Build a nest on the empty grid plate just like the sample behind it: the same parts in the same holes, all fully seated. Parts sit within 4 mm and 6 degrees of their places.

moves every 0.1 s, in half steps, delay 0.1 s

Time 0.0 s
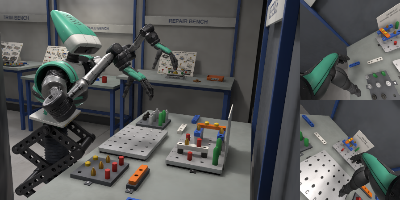C513 R491570561501600500600499490096t515488623i521606624m504606625r487607622l472604602e420571513 L525549646499600500400499509096t515512623i521394624m504394625r487393622l472396602e468537719

hold
B499496495
B496487483
B491476468
B487466454
B485460446
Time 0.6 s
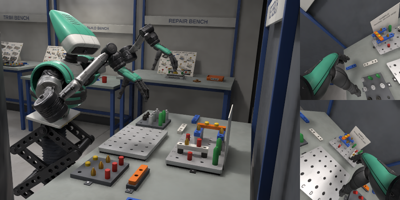C513 R482570546500600499598499483096t515488623i521606624m504606625r487607622l472604602e406571503 L522549628499600500401499517096t515512623i521394624m504394625r487393622l472396602e470537704

B485459445
B486464452
B490473464
L503500510 B495485480
hold
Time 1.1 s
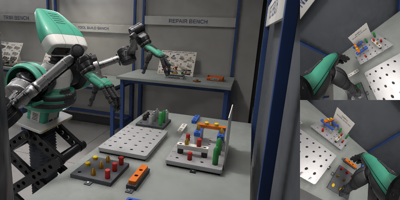C513 R459570517501600500595499469096t515488623i521606624m504606625r487607622l472604602e381571487 L510548593500600501405500531096t515512623i521394624m504394625r487393622l472396602e471537678

hold
hold
R498498500
hold
hold
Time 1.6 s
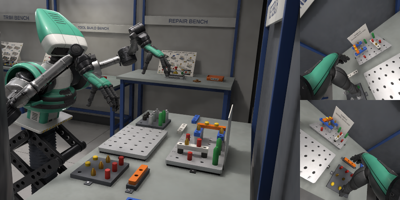C513 R459570517501600500595499468096t515488623i521606624m504606625r487607622l472604602e379571486 L510549593499600500405499531096t515512623i521394624m504394625r487393622l472396602e471537676

hold
hold
hold
hold
hold
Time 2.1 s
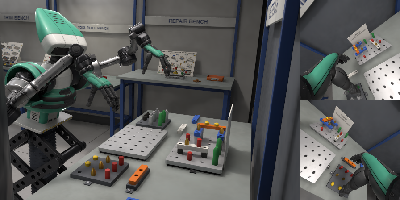C513 R459570517501600500595499468096t515488623i521606624m504606625r487607622l472604602e379571486 L510549593499600500405499531096t515512623i521394624m504394625r487393622l472396602e471537676

Lr500504501
Li501500500m501500500r500524499l501512505
Li502500500m502500500r501558481l504543504
Li502500500r502559455l507563480
Lr503537450l506550456
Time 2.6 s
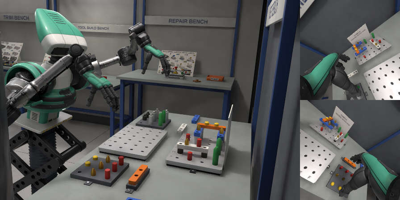C513 R459570517501600500595499468096t515488623i521606624m504606625r487607622l472604602e379571486 L510549593499600500405499531096t515512623i522395624m505394625r488438613l474426609e471537676

Lr501511468l502522458
Lr501501490l500502477
Lr500500498l500499492
Lr500499495l501499496
Rr500497501
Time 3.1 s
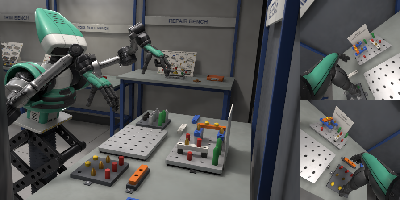C513 R459570517501600500595499468096t515488623i521606624m504606625r487607622l472604602e379571486 L510549593500600500405499531096t515512623i523394624m506394625r490460570l478462561e471537676

Ri501500500m501500500r500476499l501488505 Lr500500498
Ri502500500m502500500r501442481l504457504 Lr500500499
Ri502500500r502440455l507437480
Rr503463450l506450456
Rr501489468l502478458
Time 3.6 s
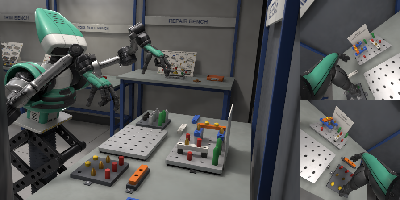C513 R459570517501600500595499468096t515488623i523605624m506606625r489543590l478547596e379571486 L510549593499600500405499531096t515512623i523394624m506394625r490460566l479461560e471537676

Rr501499489l500498477
Rl500501492
Rr500501495l501501496
R500500504502500500500
R503504510508500501500
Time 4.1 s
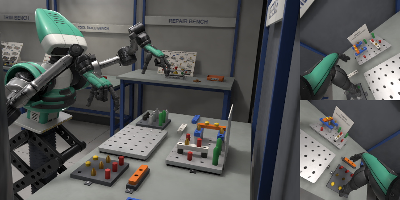C513 R459570517501600500595499468096t515488623i523606624m506606625r490540568l479538560e379571486 L510549593499600500405499531096t515512623i523394624m506394625r490460566l479461560e471537676

R506508521516500499500
R510512529524500500500e496502500
R511514541532502501500e494500500
R510516549540504501500e492502499
R511516561550504504500e494508500
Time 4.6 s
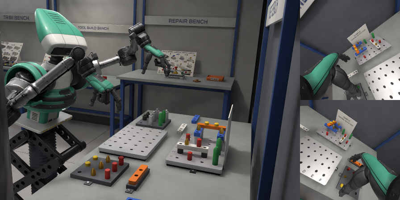C513 R461572525500598518595506468096t515488623i523606624m506606625r490540566l479539560e379572486 L510548593500600500405499531096t515512623i523394624m506394625r490460566l479461560e471537676

R513512567560506507500e494510500
R512504575569510510500e494510502
R512496579577516514500e492512501
R510486579587520521500e492512501
R512474573594524528500e490512501
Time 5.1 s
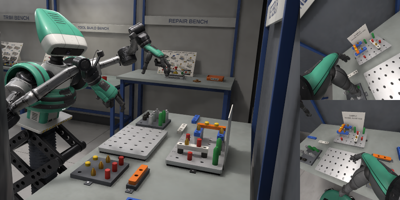C513 R464573545497573568590531471096t515488623i523606624m506606625r490540566l479539560e377574486 L510548593500600500405499531096t515512623i523394624m506394625r490460566l479461560e471537676

R519462564601530536500e490512501
R526448548609534545500e492512503
R536442529616536555500e486514501
R548438504621540564500e488516503
R560446473625542572500e486514503
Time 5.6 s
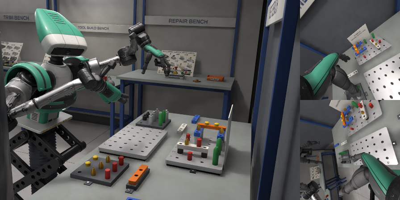C513 R471559559509491599564577501096t515488623i523606624m506606625r490540566l479539560e375577487 L510548593500600500405499531096t515512623i523394624m506394625r490460566l479461560e471537676

R573460444630544581500e484514503
R583482414635544589500e484514503
R589510389641544593500e486516503
R588536373645546594500e488514503
R578552376640546587500
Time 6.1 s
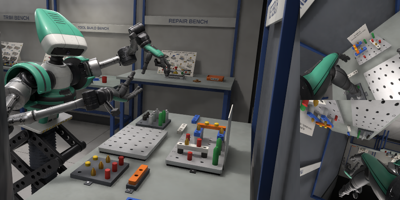C513 R493551538571437533519561577096t515488623i523606624m506606625r490540566l479539560e372581487 L510549593500600500405499531096t515512623i523394624m506394625r490460566l479461560e471537676

R558546396627546574500
R538530423612544557500
R520516447599542546500
R509514463591540539500e514498501
R496516472586540535500e512492499
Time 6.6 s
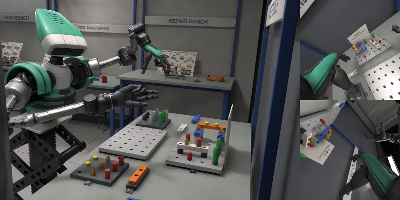C513 R505562514591492460539483591096t515488623i523606624m506606625r490540566l479539560e372582488 L510548593500600500405499531096t515512623i523394624m506394625r490460566l479461560e471537676

R486522477584540533500e512492499
R477532482582542533500e512494499
R472536478576544532500e516492499
R468542469567544537500
R469546457559540543500
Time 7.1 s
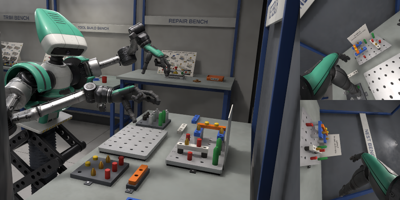C513 R500571507567551446574450545096t515488623i523606624m506606625r490540566l479539560e375580487 L510549593500600500405499531096t515512623i523394624m506394625r490460566l479461560e471537676

R472542454548532548500e524498502
R471536460538520547500e524500504
R472530474533506545500e522500504
R471522488531498541500e520498502
R470514498529492536500e520498502
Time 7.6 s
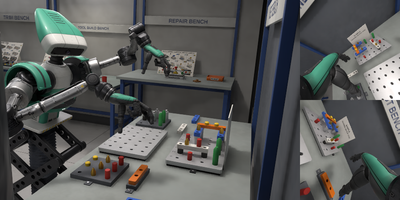C513 R491584498527590465596476513096t515488623i523606624m506606625r490540566l479539560e381579488 L510549593500600500405499531096t515512623i523394624m506394625r490460566l479461560e471537676

R471506506528488532500e518498501
R473500512526486528500e518498503
R473496516526484524500
R475492516522484520500
R477490514519484516500
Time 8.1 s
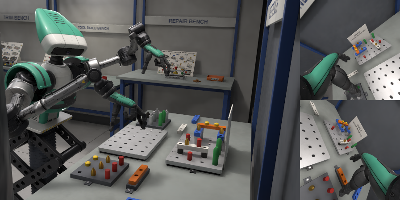C513 R484585501509599486598494521096t515488623i523606624m506606625r490540566l479539560e384579488 L510548593500600500405499531096t515512623i523394624m506394625r490460566l479461560e471537676

R481488515517486511500
R483490513515488509500
R487492509511490507500
R491494507508492505500
R496496504
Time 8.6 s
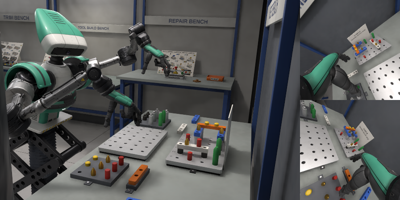C513 R479582505501600499595500532096t515488623i523606624m506606625r490540566l479539560e386578489 L510549593499600500405499531096t515512623i523394624m506394625r490460566l479461560e471537676

hold
hold
R498484500t500504501i500492501m500496500 L500484500t500496501i501507501m500504500
R498474500t500510501i500487501m500490500 L500474504t500490501i501513501m500510500
R498486496t500511501i501486501m500488500 L501488518500506500500t500489501i500514501m500512500
R499516492500500502500t500513500i501488500m500488500 L503520536500514500500t500487500i500512500m500512500
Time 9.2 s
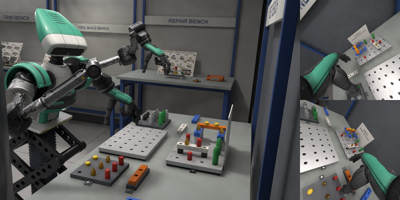C513 R479580505500600500595500533092t515492624i523597625m506602625r490540566l479539560e387578489 L510546593499600500405499531092t515508624i524402625m506398625r490460566l479461560e471536675

R500546494t500512500i500489500m500488500 L507550559500522500500t500488500i500511500m500512500
R500568498t500512500i500489500m500488500 L510566575500526500500t500487500i500511500m500512500
R498582500t500513500i500488500m500488500 L511574583500528500500t500487500i500511500m500512500
R498586500t500512500i500488500m500488500 L509574585500530500500t500488500i500505500m500512500
R498584500t500510500i500494500m500488500 L509576585500532500500t500497500i500505500m500505500e456548597
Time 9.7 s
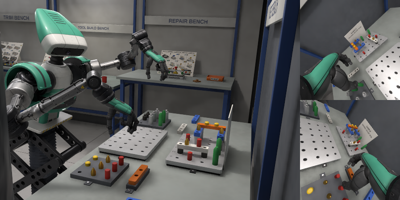C513 R479591504499600500595501533054t515512624i524579626m506582625r490540566l479539560e383581489 L512558607500600500412500548054t515488624i524421626m506418625r490460566l479461560e469547693

R500582500t500503500i500496500m500495500 L509576585500532500500t500498500m500504500
R498576500t500502500m500496500 L511576585500530500500t500501500i500501500m500501500
R498568500t500499500m501500500 L511576585500530502500t500494499i500503499m500504499r500500499l500500499
R498552500t500504499i500497499m500497499 L509576585500530502500t499500500i500501500m501500500r500500499l500499500
R500536500t500502500i500500499m500499500 L509574585500530500500t500494499i500504499m500503499l500500499
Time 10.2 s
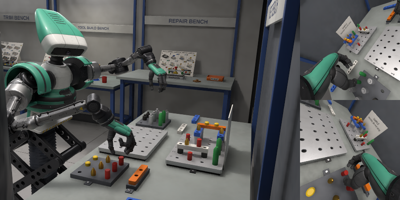C513 R478611504499600500595501533036t515520624i524571626m506572625r490540566l479539560e376586489 L514577628500600500428500570041t515482624i524426625m506426625r490460566l479461559e457558714

R500518500t500503500i500499500m500498500 L510574581500530500500t500500501i500499500m500499500r500500501l500500501
Rt500507499i499497500m500497499r500500498l500501498 L510576579500528500500
Rt500501500i500501500m500501500r501500500l500501500 L510576571500526500500m500499501
Ri500502500m500501500r500500501l500500501 L507576563500522500500t500501500
Rm500502501r500500501 L506574545500516500500
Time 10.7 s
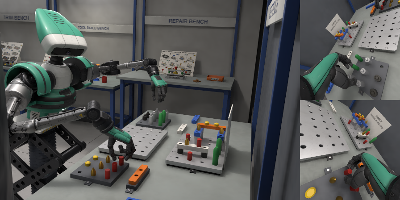C513 R479616503499600500595501533027t515526624i523568625m506569624r490540565l479540558e375587489 L517596648500600500448500585039t515480625i524426625m506426625r490460567l478461560e444562724

L504570528500510500500
L501554514500506500500
L500538506
L500520500
hold
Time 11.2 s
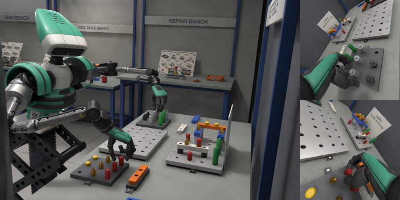C513 R479616503499600500595501533032t515523624i524571625m506571625r490540566l479539560e375587489 L517611655500600500455500590040t515481625i524426625m506426626r490460567l478461560e441564726

hold
L498498500
hold
L500500500t500493500i500505501m500506500
L500504500t500488500i500510501m500512500
L498506500t500488500i500512500m500512500
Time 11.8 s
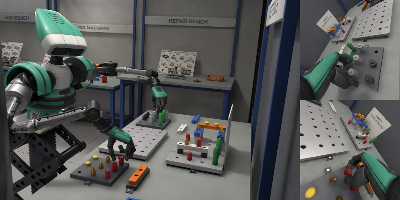C513 R478616503499600500595501533032t515523624i524571625m506571625r490540566l479539560e375587489 L517612655500600500455500589029t515475625i524430626m506432626r490460567l478461560e441564726

Lt500496499i500503499m500502499r500500499l501500499
Lt501491497i499504498m500504498r500500497l501500498
Lt501486496i499505498m500506497l501500497
L500500500t501486496i499507498m500508497r500500497
Lt500491498i499505499m500506498r500500497l501500497
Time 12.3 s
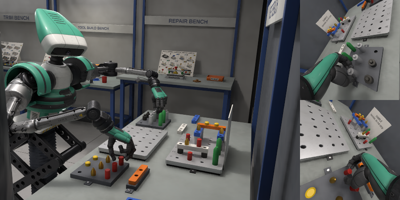C513 R479616503499600500595501533032t515523624i524571625m506571625r490540566l479539560e375587489 L517613655500600500455500589018t515469624i524436625m506435625r490460564l479461557e440564726

L500494500r500500497
L500484500r500500497l500500498
L500468500t501490497r500500497l500500498
L498456500
L499440490t501489497r500499497l500499498
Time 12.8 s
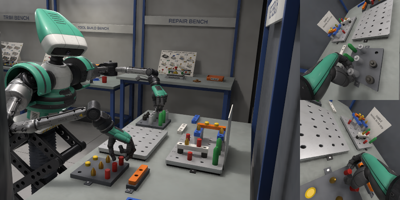C513 R479616503499600500595501533032t515523624i524571625m506571625r490540566l479539560e375587489 L517609655500600500455500589018t515469624i523436625m506436625r490460560l479461554e441564726

L500424474t501488496i499506498m500507497
L502422448t501486496i499507498m500508497l500499498e536490477
L502434424r500499499l500499499e549492466
L502452404l500499499e558494454
L502468396t501485495r499499499l500499499e560496449
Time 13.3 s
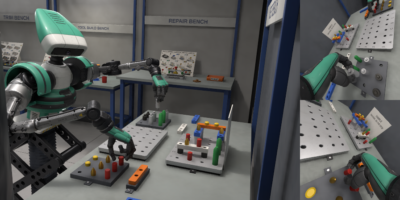C513 R478616503499600500595501533032t515523624i524571625m506571625r490540566l479539560e375587489 L518592641500600500455500589018t515469624i523437625m506436625r490459557l478459551e450562720

L503478392
L501488392
L501492392t501486496r500498499
L502496394
L502504396
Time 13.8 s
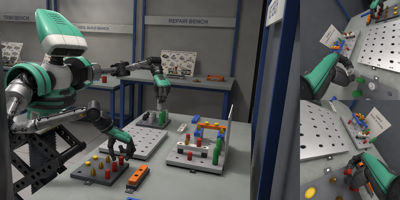C513 R479616503499600500595501533032t515523624i524571625m506571625r490540566l479539560e375587489 L518589617499600500455500589017t515469624i523437625m507436625r490457556l478458551e462562708

L502512400
L501524410e531500436
L500538420e522504446
L501550440
L499562462
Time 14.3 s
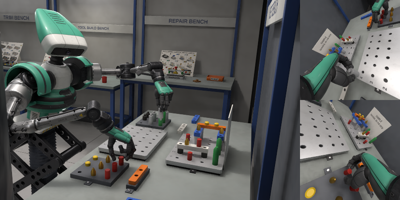C513 R479616503499600500595501533032t515523624i524571625m506571625r490540566l479539560e375587489 L519594594499600500455500589017t515469624i523437625m507436625r490457556l478459551e471562691

L501558484
L500544494
L498526500
hold
hold
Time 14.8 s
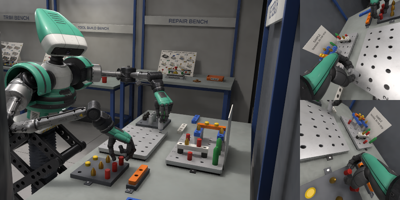C513 R479616503499600500595501533032t515523624i524571625m506571625r490540566l479539560e375587489 L519606590500600500455500589017t515469624i523437625m507436625r490457556l478459551e473567687

hold
hold
R502504500t500505500i500495500m500494500 L500502500
R502508498t500511500i500490500m500488500 L500504500
R502508498t500511500i500489500m500488500 L500510500
R502504498t500502500i500499500m500499499 L500512500
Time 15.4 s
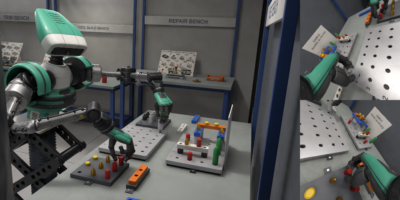C513 R479617503499600500595501533018t515530624i524564625m506563626r490540566l479539560e376587490 L519606590500600500455500589017t515469624i523437625m507436625r490457556l478459551e472567687

Rt500506498i499498499m500497498r500500498l500500498 L500514502
Rt501513496i499495498m500494497r500500497l501500497 L500512502
Rt501516495i499492498m500491497r500500497 L500512500
Rt501512496i499494498m500493497r500500497l501501497 L498510500
Rt500509497i499496499m499494498r500500497 L498506500
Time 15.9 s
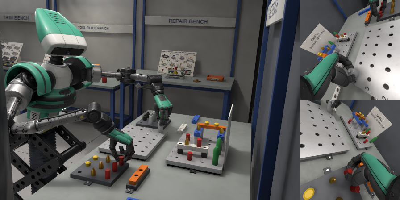C513 R479618503499600500595501533011t516534624i524561625m507561625r490540563l479539557e376588490 L519610590500600500455500589017t515469624i523437625m507436625r490457556l478459551e472568688

Rr500500497l500500498
Rr500500497l500500498 L500500500
Rl500500498
Rr500501497l500501498
R498494500 Lt500493498i500503499m500504499
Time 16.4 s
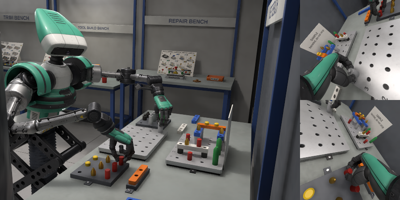C513 R479618503499600500595501533012t516534624i523561625m506560625r490540559l479540554e376588490 L519610590500600500455500589017t515469624i523437625m507436625r490457556l478459551e472569688

R498484500 L500498500t501500500i500500501m500501500
R500472500r499501499l500501498 L500496500t500501500i500499500m500499500
R500462500 Lt500501500i500498500m500498500
R499464510 L498496500t500502500i500498500m500498500
R496476524r500501499 L498494500t500502500i500497500m500497500
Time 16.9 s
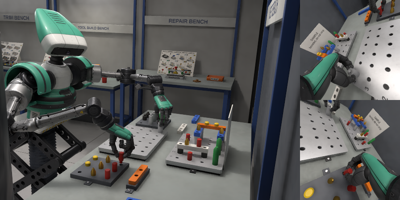C513 R479612503500600500595501532012t516534624i523561625m506560625r490542557l478541551e377586489 L519610590500600500455500589022t515471624i524435625m507434625r490457556l478459551e472569688

R494486548 L500492502t500508500i500492500m500492500r500502504l500501503
R492490574 L500490502t500508500m500493500
R491490594 L500480502r500502507l501502506
R490488604t500510497i500495498m500494497r500501500 L500464500r500500504l501501503
R490488602t500512496i499494498m500493497 L495452514500502500500r500500504e499478508
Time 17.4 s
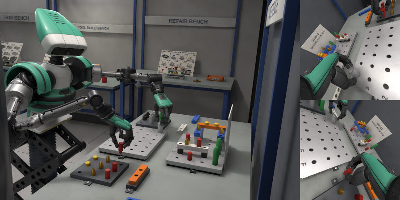C513 R477608522500600500595501532011t515534624i523561625m506560625r490542556l478541551e379587490 L519606590500600500455500589038t515480624i524427625m507426626r490459562l479461556e472567688

R491490592t500514496i499493498m500492497 L489452537500508500500r500500502l500500502e489478531
R492494574i499494498 L481464567500512500500r500500502
R494498554m500492496 L475478588500518500500r500500502
R497506532t500509497i500496499m500494497r500500499 L470496600502520500500l500500502
R499516514 L470506604502520500500r500501501
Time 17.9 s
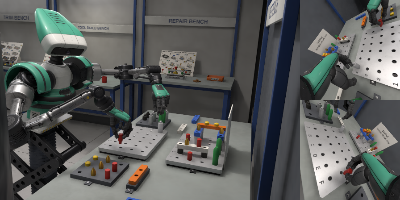C513 R475607538500600500595500532011t515534624i523560625m506560625r490543556l478541551e384590492 L515598604501600500464500593039t515480624i524426625m507426626r490459565l478461558e468565697

R500518502i499496499 L470516600500520502500r500501501l501500501
R498512500 L472524594500518502500
L478536576500516502500
L484548553502510502500
L492552529502506502500
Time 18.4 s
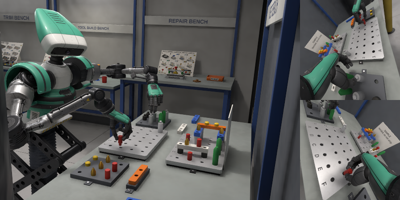C513 R475610539500600500595500533011t515534624i523560625m506560625r490543556l478541551e383591492 L508605627500600500479501598039t515480624i524426625m507426626r490460566l479461559e454567716

L497542512
L500526502
hold
hold
hold
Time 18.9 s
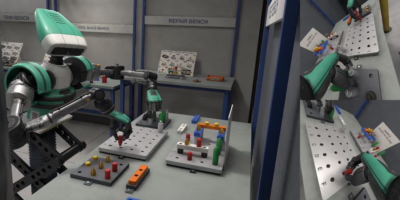C513 R475610539500600500595500533011t515534624i523560625m506560625r490543556l478541551e383591492 L508612628500600500480500598039t515480624i524426625m507426626r490460566l479461559e453568717

R502502500 L500504502t500498500i500503500m500503500
R504506500 L500510502t500492500i500508500m500509500
R504512500 L500510502t500489500i500512500m500513500
R502514500 Lt500492500i500505500m500505500
R500516500 Lt500497499i500502499m500502499r500500499
R498514500 L500500500t500491497i499504498m499505497r500500497l500500498
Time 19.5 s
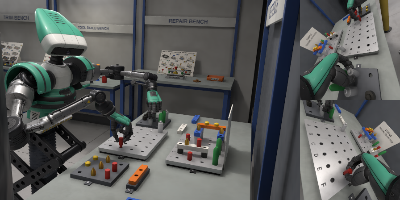C513 R476613539499600500595501533011t515534624i523560625m506560625r490543556l478541551e383592493 L508613629500600500480500598021t515471624i524436625m507435626r490460566l479461559e452568717

R498514500 Lt501485496i499508498m499509496
R498510502 L500500500t501486496r500500497l501500497
R500506502 Lt500492498i499504499m500506498r500500497
Lr500500497l501499498
R500500500 Lr500500497l500500498
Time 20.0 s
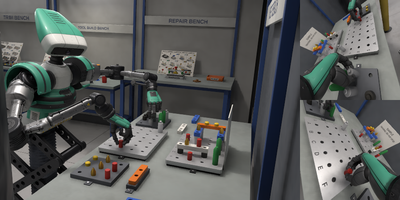C513 R476615539499600500595501533011t515534624i523560625m506560625r490543556l478541551e382593493 L508613629500600500480500598018t515470624i523438625m506436625r490460561l479460556e452568717

Lr500500497l500500498
hold
Rt500505499i500498500m500497499 L500494500t500491498m500505498r500499497l500499498
R500498500t499500500i500499500m500499500 L500484500
R500496500t500499500i500501500m500501500 L500470500
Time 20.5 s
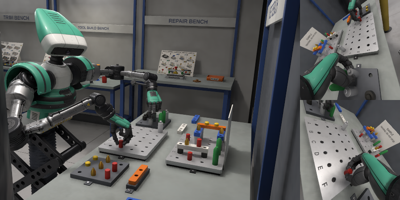C513 R476615539500600500595500533012t515533624i524561625m506560625r490543556l478541551e382593493 L508613629500600500480500598018t515470624i523438625m506436625r490460558l479460553e452568717

R500496500t500499500i500502500m500502500 L498460500r499499499l500499499e502484500
R498496500t500498500i500503500m500503500 L495460490t500490497l500499499
R498496500t500498500i500503500m500503500 L486474469500496500500t500489497i499505499m500506498r500499499l500499499
R500492500t500492500i500507500m500507500r500499504l500499503 L475484440500492500500t501487496m500507498r500498499
R500490500i500507500m500507500r500499503 L463488413500490500500t501486495i499506498m500508497
